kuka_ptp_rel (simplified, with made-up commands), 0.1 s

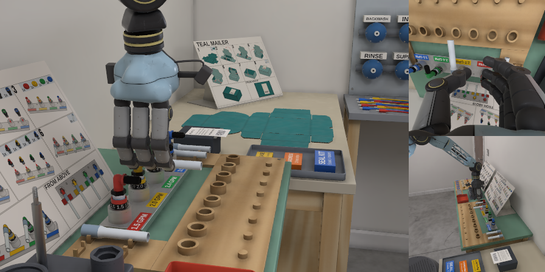R joints 8 49 8 84 -20 52 -58, 814 -75 129, -6 -16 -99, 35 92 -17, 23, tips 0 -24 176, 30 21 178, 0 22 178, -30 22 179. Torso joints 602. Camera 844 692 375, -14 -95 -28, -99 15 0

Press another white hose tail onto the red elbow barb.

PTP_REL {A1 -1.42, A2 1.68, A3 -0.08, A4 -2.76, A5 -0.03, A6 1.43, A7 0.92}
